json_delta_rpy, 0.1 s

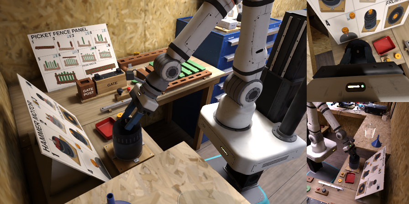R 529 13 155, 61 2 -79, 2 -100 0, 41. Camera 636 533 614, -29 -76 -58, -94 34 2

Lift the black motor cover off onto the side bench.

{"arm": {"position": {"x": 0.0, "y": 0.0, "z": 6.0}, "grip": 0.28}}
